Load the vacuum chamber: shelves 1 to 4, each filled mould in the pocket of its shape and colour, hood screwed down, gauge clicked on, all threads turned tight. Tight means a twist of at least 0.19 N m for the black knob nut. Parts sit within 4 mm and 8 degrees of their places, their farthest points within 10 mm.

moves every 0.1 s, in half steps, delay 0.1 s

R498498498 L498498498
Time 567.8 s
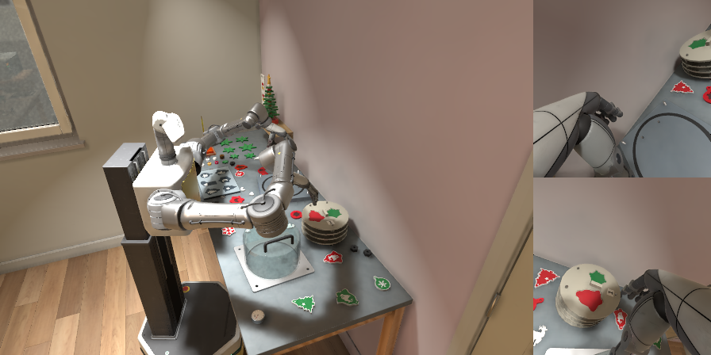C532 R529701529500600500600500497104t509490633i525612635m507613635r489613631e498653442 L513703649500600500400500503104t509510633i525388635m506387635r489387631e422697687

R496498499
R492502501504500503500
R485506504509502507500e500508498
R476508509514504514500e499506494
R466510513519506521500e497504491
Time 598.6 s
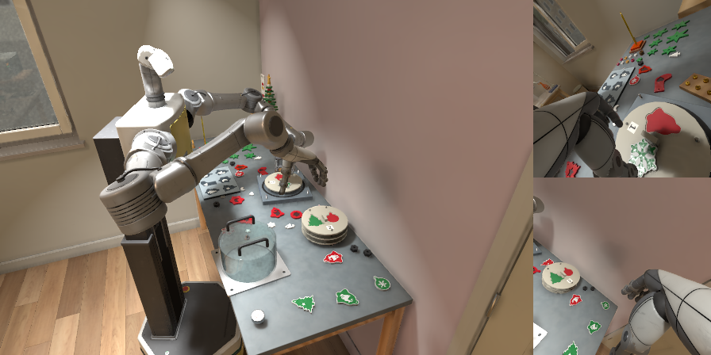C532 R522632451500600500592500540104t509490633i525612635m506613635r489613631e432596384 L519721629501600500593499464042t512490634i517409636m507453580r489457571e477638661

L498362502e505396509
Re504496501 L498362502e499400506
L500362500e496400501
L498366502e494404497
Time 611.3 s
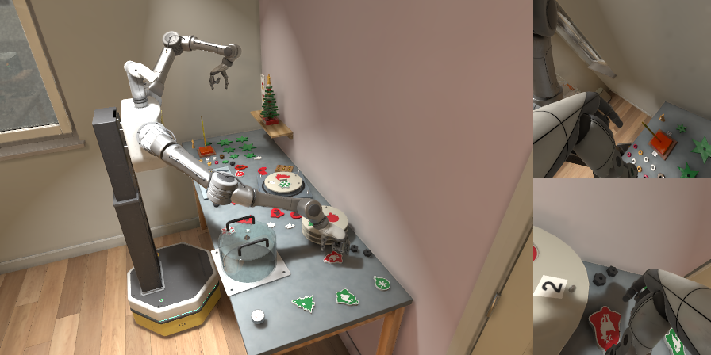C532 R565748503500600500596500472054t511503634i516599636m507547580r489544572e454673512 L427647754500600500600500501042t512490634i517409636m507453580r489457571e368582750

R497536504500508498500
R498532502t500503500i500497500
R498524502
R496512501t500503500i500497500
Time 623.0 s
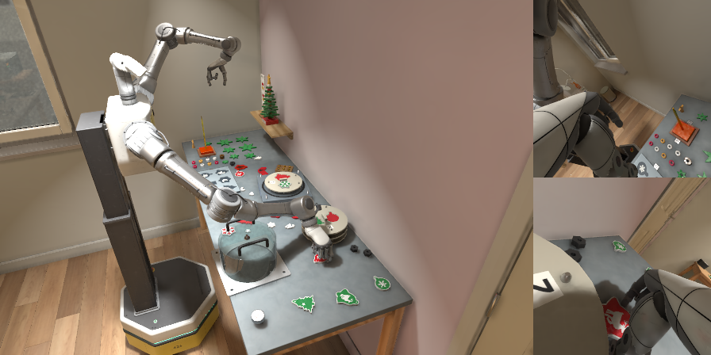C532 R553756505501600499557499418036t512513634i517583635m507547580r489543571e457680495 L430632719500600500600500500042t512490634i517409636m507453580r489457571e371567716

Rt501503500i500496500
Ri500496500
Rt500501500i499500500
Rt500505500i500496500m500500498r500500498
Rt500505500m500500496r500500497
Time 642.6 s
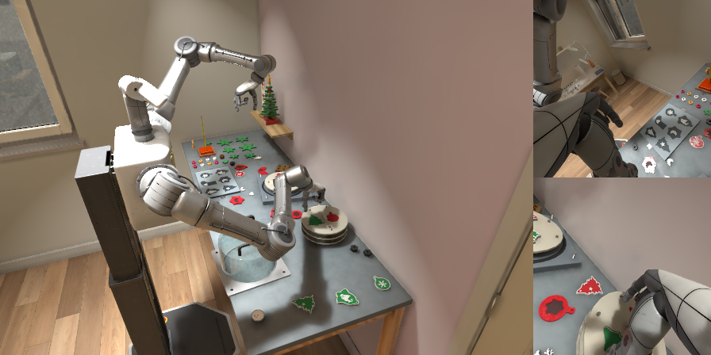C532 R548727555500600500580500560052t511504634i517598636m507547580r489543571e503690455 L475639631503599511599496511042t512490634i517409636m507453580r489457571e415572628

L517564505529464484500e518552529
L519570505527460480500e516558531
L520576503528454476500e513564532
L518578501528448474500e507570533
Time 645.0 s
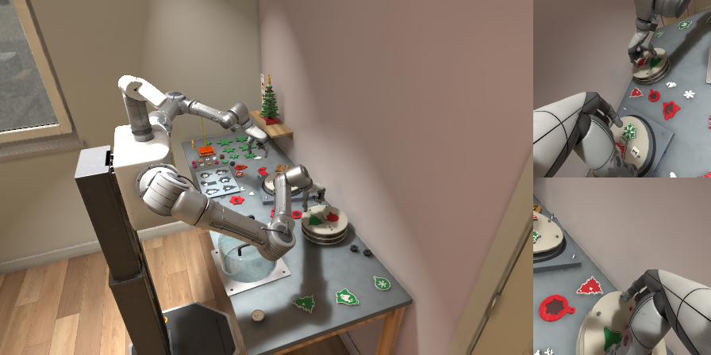C532 R548727555500600500580500560052t511504634i517598636m507547580r489543571e503690455 L486692617493599511403491523042t512490634i517409636m507453580r489457571e383637652

L498488490487482490500
L497492491491490493500
L499494494494494497500
hold
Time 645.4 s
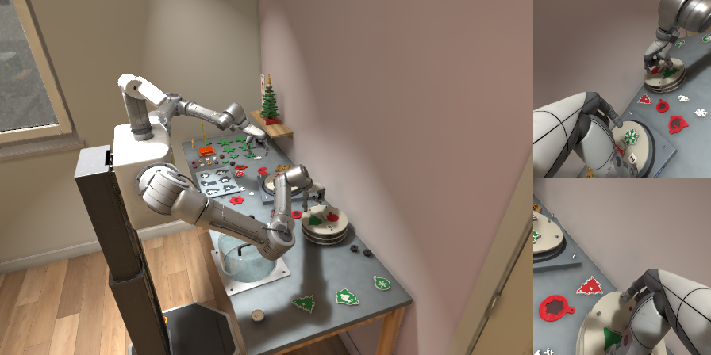C532 R548726555500600500580500560052t511504634i517598636m507547580r489543571e503689455 L486690615500600500400500510042t512490634i517409636m507453580r489457571e379637652

hold
hold
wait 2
L498496498
hold
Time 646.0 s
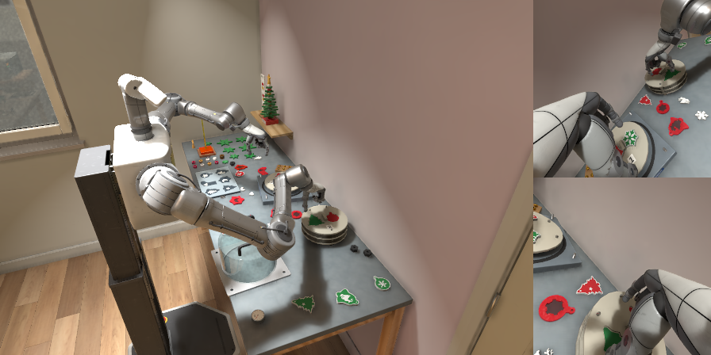C532 R548726555500600500580500560052t511504634i517598636m507547580r489543571e503689455 L486690615500600500400500509042t512490634i517409636m507453580r489457571e379637652

hold
hold
R499484496 L508502487i500502500
R500470490 L520508477502498498500t501497500i500506500
R501460464 L541518458502494498500t501493500i500509500
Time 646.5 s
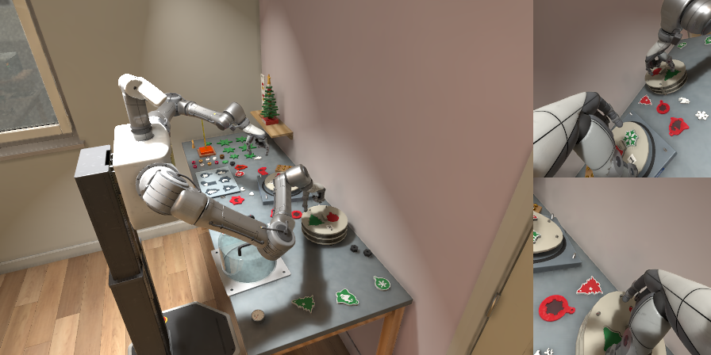C532 R548725555500600500580500560052t511504634i517598636m507547580r489543571e504688454 L488690614500600500400500509042t512490634i517410636m507453580r489457571e382640652

R502460432500498500500 L560526440500492500500t502491500i500510500
R504464397500496500500 L577534423500490500500t502491500
R505472375500494500500 L584538414502490500500t501493500i500505500
R506476365500494502500e496484378 L587540410502488498500t501493500i499504500
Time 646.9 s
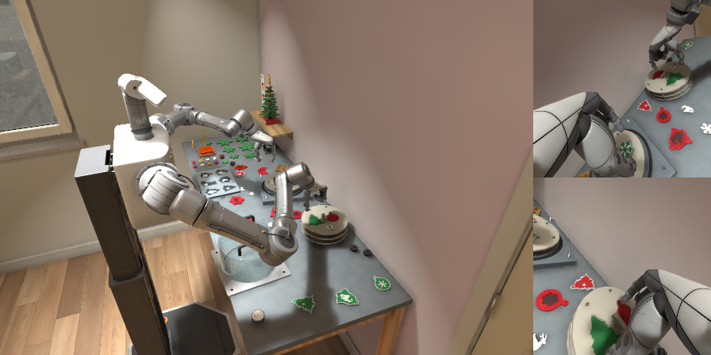C532 R549717540501600500579499561052t511504634i517598636m507547580r489543571e504687437 L501697602500600500400500503027t514480634i517421636m507453580r489457571e403657648

R504476365500494502500e492476377 L589542410500488498500t499500499i500505499m500500499
R504476367500494502500e484472378 L588542412500488498500t500501500i500501500m499500500
R504476367e476470381 L588542414500488498500t500499500i500501500
R504476367500496502500e471462382 L588542414500488498500t500499500i500501500m500500501
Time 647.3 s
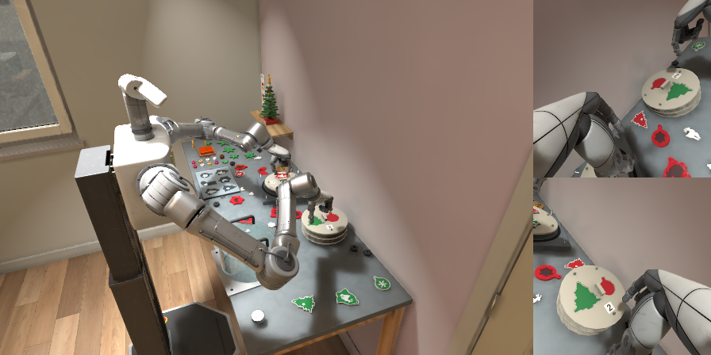C532 R550713517501600501577499564052t511504634i517598636m507547580r489543571e503684418 L517704587500600500400500495022t514478634i516425635m507453580r489457571e421668638

R504476367500494502500 L588542412500488498500t500494499i500506499m500500498r500500498
R506476367500494500500 L588542412502488498500t500498500i499500500m500500501r500500501
R506476367500494500500 L588544414502488498500t500498500i500502500m500499500r501500500e590524404
R504476369 L586542416500488498500t500496500i500504500m500500498r500499498e582516401
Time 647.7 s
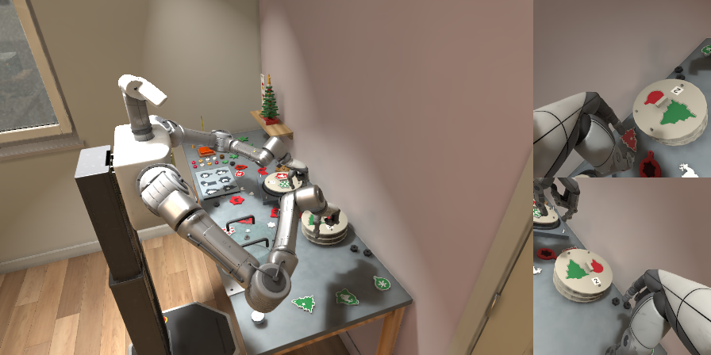C532 R551709490501600501574499567052t511504634i517598636m507547580r489543571e495675393 L535713569499600500401499487017t515474633i516427635m507453579r489457570e441677621

R504476371498496502500 L585542418500488498500t500500501i500499500m500500501r500500501e577512396
R502476383498496502500 L578538425500490498500r500500501e566508399
R501480399500496502500 L569534436501492496500t500502500m500500502e555504407
R501484427500496500500 L549524455499494496500e537500431
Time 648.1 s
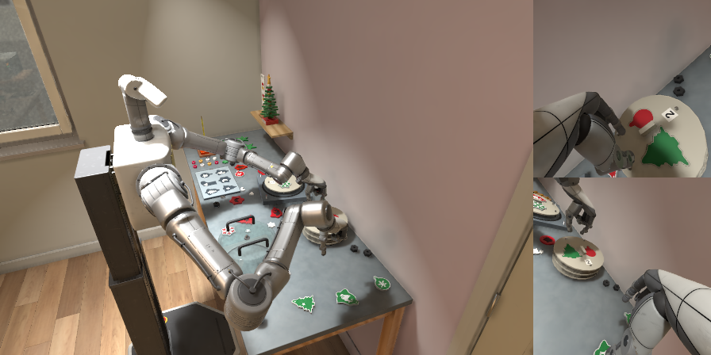C532 R552705464500600500572500569052t511504634i517598636m507547580r489543571e484661373 L553722552498600501402499479017t515473634i516426635m507453580r489457571e457679601

R501490456 L530516474
R499492482 L513506492498496498500
R497496495 L502502502500498498500
hold
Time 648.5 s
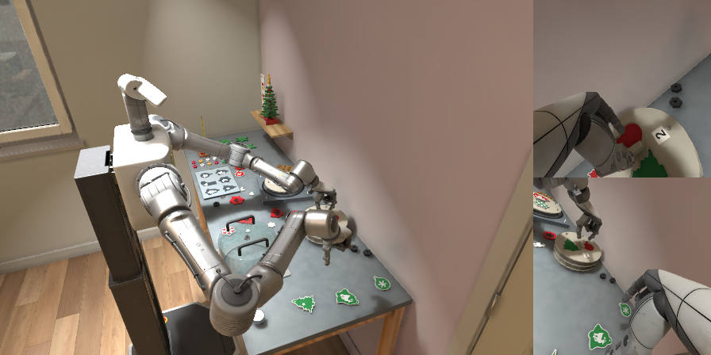C532 R553702453500600501571499571052t511504634i517598636m507547580r489543571e478654367 L561726545499600500403500476018t515474634i516425635m507453580r490456571e462679591

hold
hold
hold
R497498504 L497498504
hold
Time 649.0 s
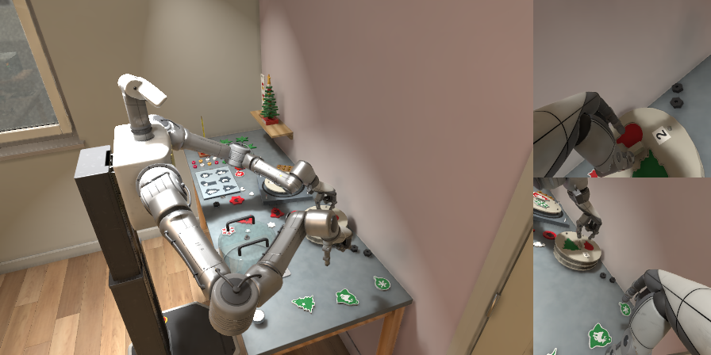C532 R553702453500600500571500571052t511504634i517598636m507547580r489543571e478653367 L561726545500600501403500476018t515474634i516425635m507453580r490456571e462679591

R495496503 L497498504
hold
hold
R498498502
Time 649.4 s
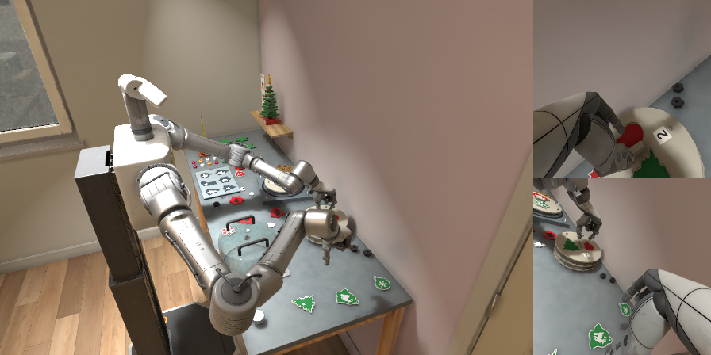C532 R553702453500600500571500571052t511504634i517598636m507547580r489543571e478654367 L561726545500600501403500476018t515474634i516425635m507453580r490456571e462679591

L498504502
L495516503
L495528503498500500500
L495534503
L497536504t501497500i500503500
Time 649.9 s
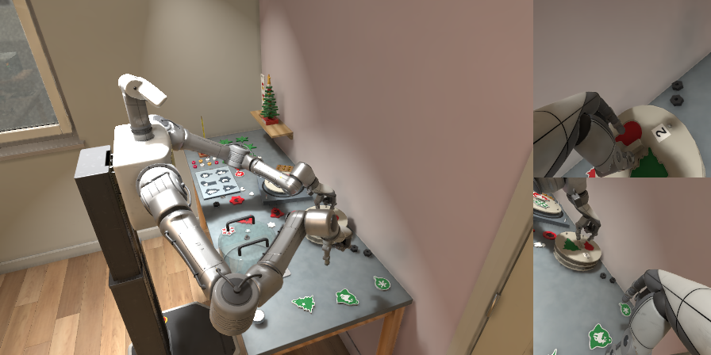C532 R553702453500600500571500571052t511504634i517598636m507547580r489543571e478654367 L560729546500600500403500476018t515474634i516425635m507453580r490456571e461681590

L496530501t501495500i500504500
L496520501i500504500
L498508502t501497500i500505500
L498500502t500497500i500505500
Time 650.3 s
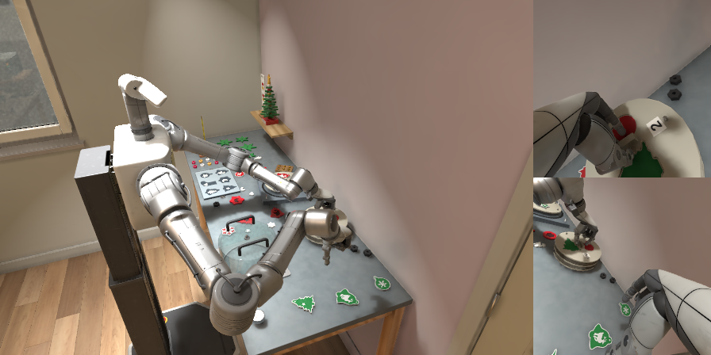C532 R553702453500600500571500571052t511504634i517598636m507547580r489543571e478654367 L560735546500600500403500476012t515470634i517428635m507453580r490456571e460684589

Li500505500
Lt500497500i500505500
Lt500497500i500505500
Lt501497500i501505500
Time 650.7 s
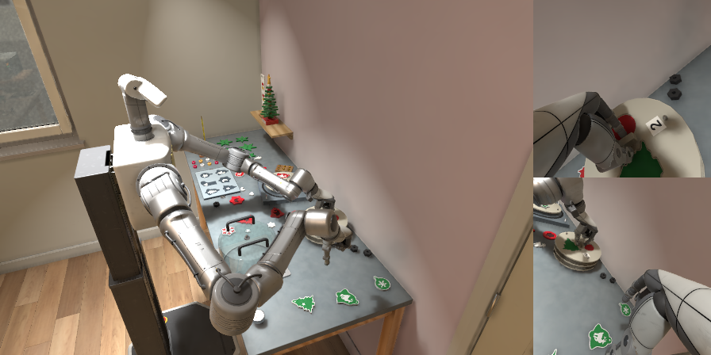C532 R553702453500600500571500571052t511504634i517598636m507547580r489543571e478654367 L560736546500600500403500476007t516467634i517434636m507453580r490456571e460684589

Lt501497500i501505500
Lt500497501i500500499
Lt501497500i500499499
Lt500493498i501511497m500500499
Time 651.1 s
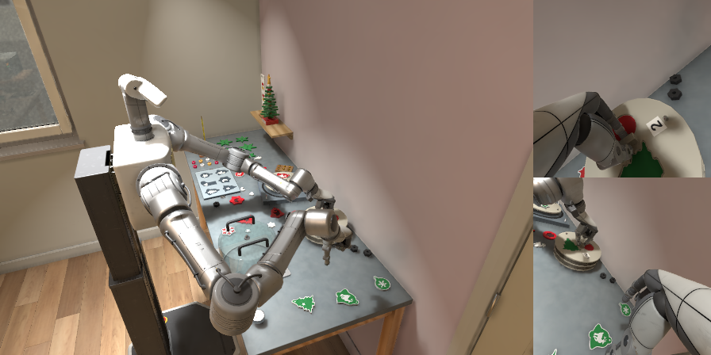C532 R553702453500600500571500571052t511504634i517598636m507547580r489543571e478654367 L560736546500600500403500476002t516464635i517437636m507453580r490456571e460684589

Lt502477490i505528489m500500497r500500497
Lt505463481i509541477m500500496
Lt505459477i509542473r500500497
Lt505458477m500500497r500500497
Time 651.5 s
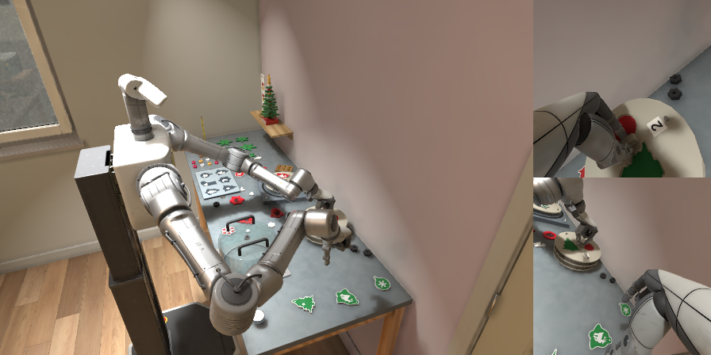C532 R553702453500600500571500571052t511504634i517598636m507547580r489543571e478654367 L561736546500600500403500476000t516462634i517440635m507453578r490456569e460684589

Lt505458477i509542473m500500497r500500497
Lt505459477m500500497r500500497
Lt505459478m500500497r500500497
L498492502t505459478m500500497r500499497
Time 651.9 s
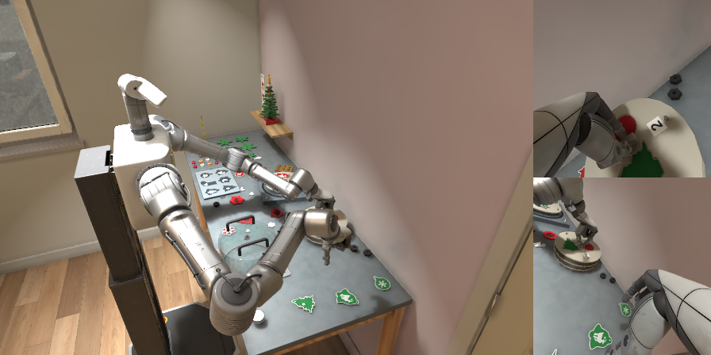C532 R553702453500600500571500571052t511504634i517598636m507547580r489543571e478654367 L560736546500600500403500476000t517461633i518440635m507453574r490456565e460684589

L498480502t505459478m500500497r500499497
L495464509500504500500t505459478m500500497
L487454520500512500500t505459478m500500497r499499498
L474456551500526500500t505459478m500499498e481474570
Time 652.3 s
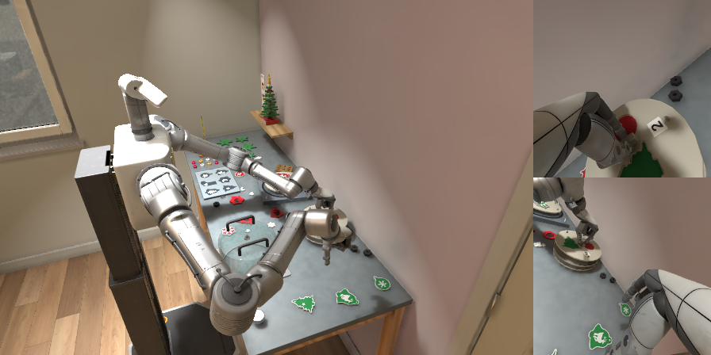C532 R553702453500600500571500571052t511504634i517598636m507547580r489543571e478654367 L560733546500600500403500477000t517461634i518440636m507453570r490455562e460683590

L458472589500544500500t505459478m500499498r500498499e457470607
L446486617500558502500t505459478e436462628
L440492628498564502500t505459478e428452625
L440492626498566500500t505459478e432438611
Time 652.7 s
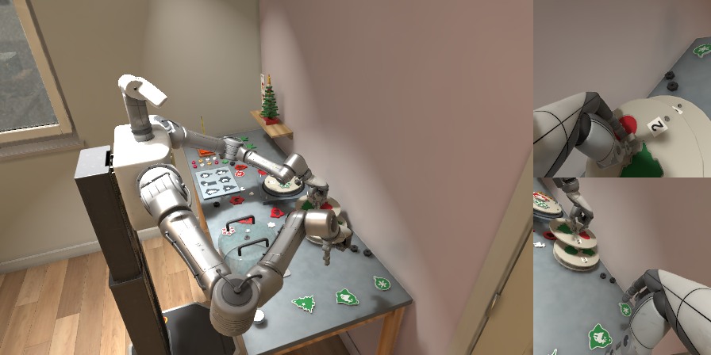C532 R553702453500600500571500571052t511504634i517598636m507547580r489543571e478654367 L553727561500600501400500504000t517461634i518440636m507452568r489453560e452677610

L440494626498566500500t505459477
L440496626500566502500t505459477
L442494629500564502500t505459477
L442494629498564502500t505460478
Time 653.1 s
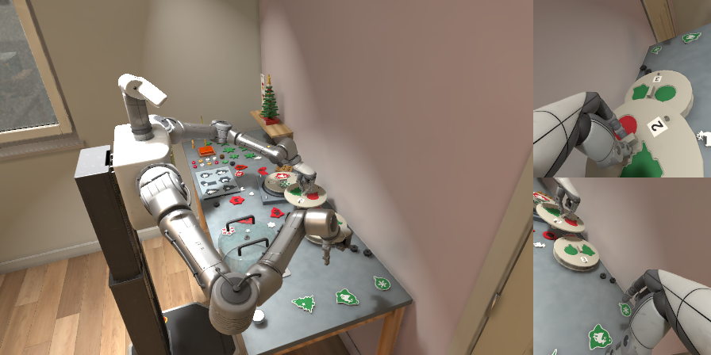C532 R553702453500600500571500571052t511504634i517598636m507547580r489543571e478654367 L541727587500600501412499548000t517461633i518440636m507452568r489453560e438664630

L440494628498566502500t505460478
L440494624498566500500t505460478
L440494624500566500500t505460478
L444500617500562502500t505460478
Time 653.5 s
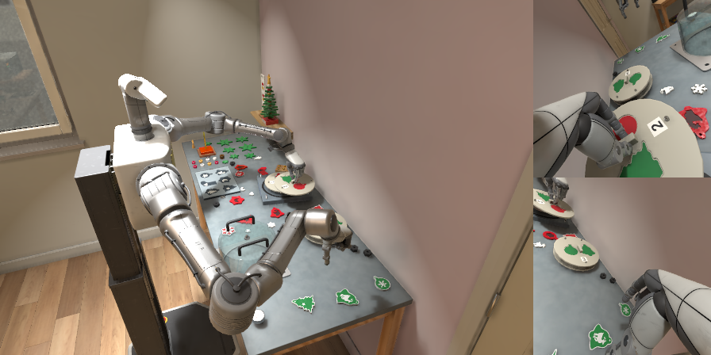C532 R553702453500600500571500571052t511504634i517598636m507547580r489543571e478654367 L530726612500600501443500582000t517461633i518440636m507452568r489453560e432657637

L449510606500558502500t505460478
L459516583500546502500t505460478
L469516554500532502500t505460478
L481510530500518502500t505460478
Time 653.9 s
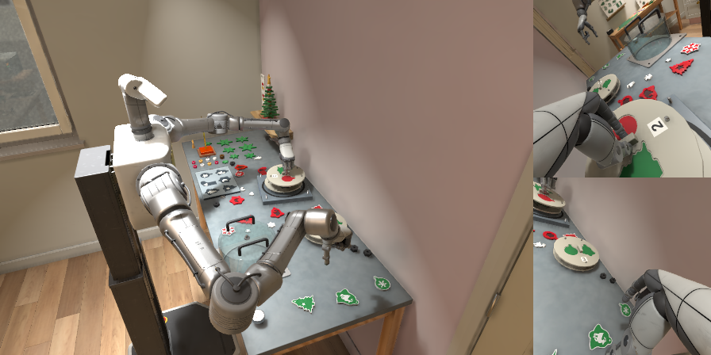C532 R553702453500600500571500571052t511504634i517598636m507547580r489543571e478654367 L520729635501600500481501598000t517461633i518440636m507452568r489453560e439657632

Lt505460478
Lt505460478
Lt505460478
Lt505460478
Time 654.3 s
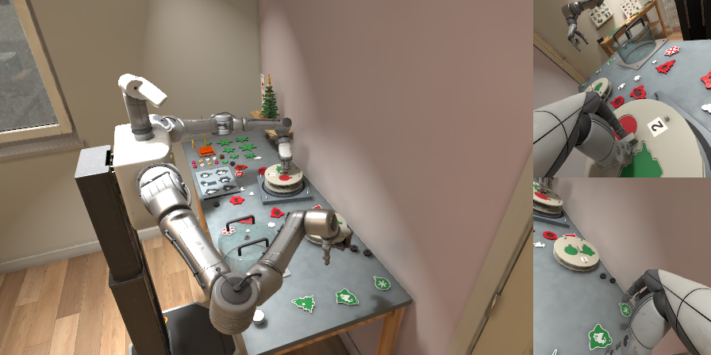C532 R553702453500600500571500571052t511504634i517598636m507547580r489543571e478654367 L518730638500600499486501599000t517461633i518440636m507452568r489453560e441657631

Lt505460478
L496498499t505460478
L494504499496496499500t505460478
L492510499492494499500t505460478
L492512501492496499500t505460478
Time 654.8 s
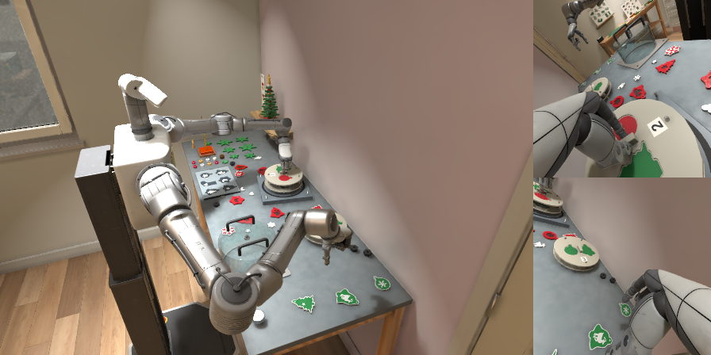C532 R553702453500600500571500571052t511504634i517598636m507547580r489543571e478654367 L518730638500600499485501599000t517461633i518440636m507452568r489453560e442658631

L496512499t505460478
L498510498t505460478
L496510497t505460478
Lt505460478
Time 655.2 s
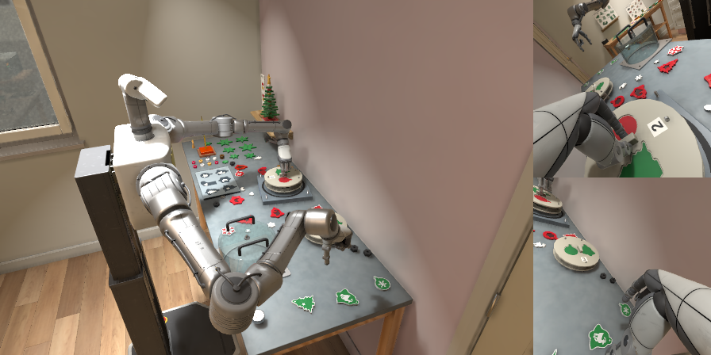C532 R553702453500600500571500571052t511504634i517598636m507547580r489543571e478654367 L518734638501600495484505599000t517461633i518440636m507452568r489453560e443660629

Lt505460478
Lt505460478
L496496497t505460478
Lt505460478
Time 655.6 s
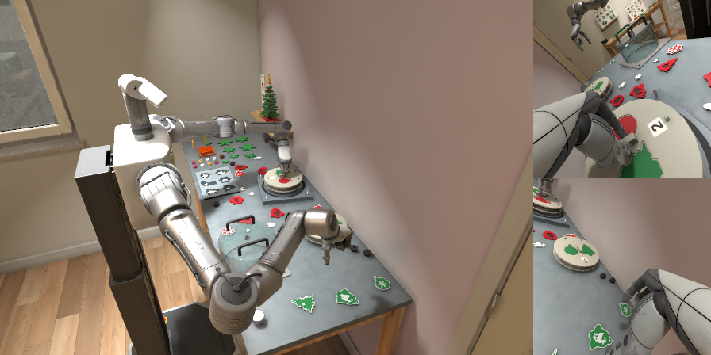C532 R553702453500600500571500571052t511504634i517598636m507547580r489543571e478654367 L518735638501600495484505599000t517461633i518440636m507452568r489453560e443660628

Lt505460478
L496496497t505460478
L497496495t505460478
Lt505460478
Lt505460478
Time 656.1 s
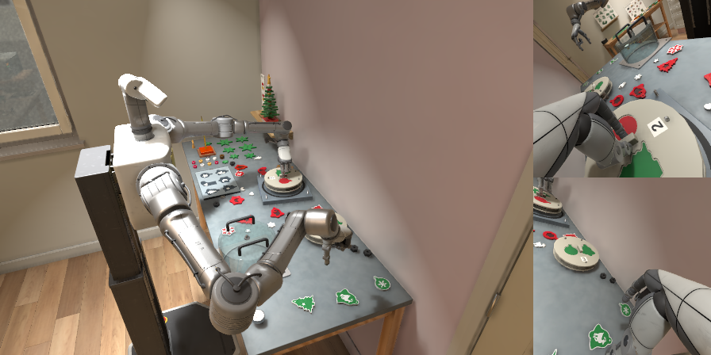C532 R553702453500600500571500571052t511504634i517598636m507547580r489543571e478654367 L518735637501600495484505599000t517461633i518440636m507452568r489453560e443660628

Lt505460478
Lt505460478
Lt502478491i504524489
Lt500499500i500501500
Lt500501500i500499500
Li500499500
Lt500500499i500500499
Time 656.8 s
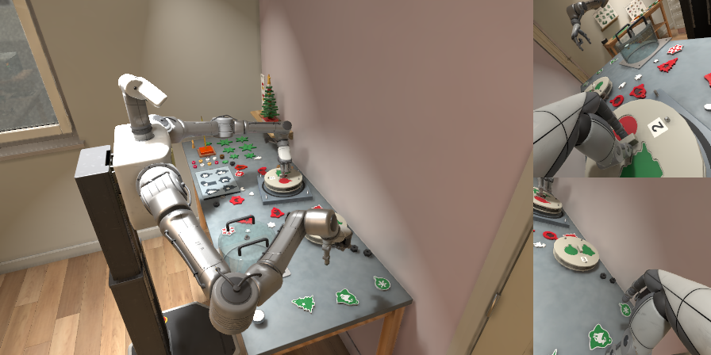C532 R553702453500600500571500571052t511504634i517598636m507547580r489543571e478654367 L518735637501600495484505599002t516463634i518438636m507452568r489453560e443660628

Li500499499
Lt499503499i499495499m500500501
Lt499507500i499491500m500500502r500502505
Li499493500m500501508r500503507
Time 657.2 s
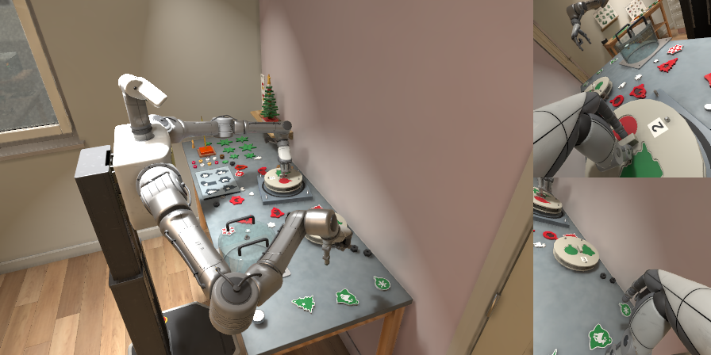C532 R553702453500600500571500571052t511504634i517598636m507547580r489543571e478654367 L518735637501600495484505599006t516466633i517435635m507452568r489453561e443660628

Lt499502501i499497500m500501505r500503507
L494492499t499502501i499497500m500501508r500501506
L494480497m500500506
L496470499
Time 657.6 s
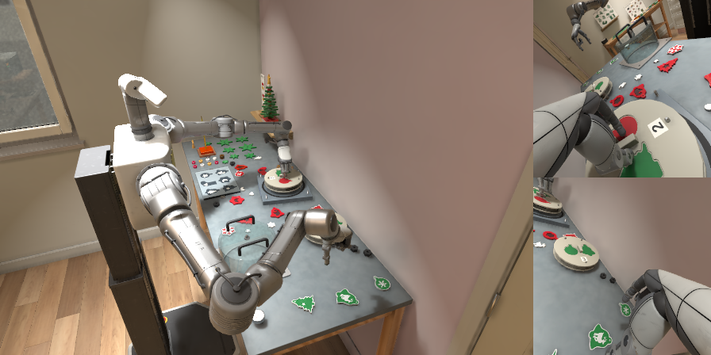C532 R553702453500600500571500571052t511504634i517598636m507547580r489543571e478654367 L518734637501600495484505599013t515470634i516429635m507453575r489457569e443660629

L496468497r500500501
L496474499
L496486499
Lm500500501
